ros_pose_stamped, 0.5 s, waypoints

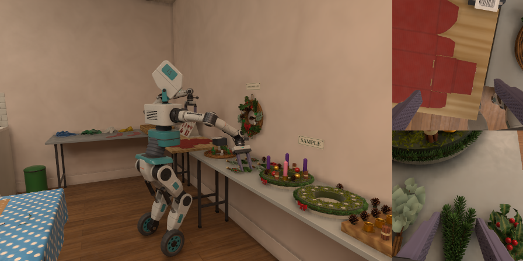R 277 -677 19, -17 -47 -87, -94 35 0, 63. L 484 194 316, 0 0 -100, 0 -100 0, 128. Base. Camera -1055 -1729 535, 63 76 -14, 77 -64 -2
right_pose: {position: {x: 0.2772, y: -0.6772, z: 0.0195}, orientation: {x: 0.552, y: -0.793, z: 0.149, w: 0.211}}
right_gripper: {position: 0.0628}
left_pose: {position: {x: 0.4837, y: 0.1942, z: 0.3164}, orientation: {x: 1.000, y: 0.000, z: 0.000, w: 0.000}}
left_gripper: {position: 0.1280}
base: {forward: 0.0000, left: 0.0000, turn_left: 0.000}

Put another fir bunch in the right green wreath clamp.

right_pose: {position: {x: 0.2802, y: -0.6728, z: 0.0875}, orientation: {x: 0.560, y: -0.788, z: 0.151, w: 0.209}}
right_gripper: {position: 0.0588}
left_pose: {position: {x: 0.4837, y: 0.1941, z: 0.3164}, orientation: {x: 1.000, y: 0.000, z: 0.000, w: 0.000}}
base: {forward: -0.0001, left: 0.0000, turn_left: 0.000}
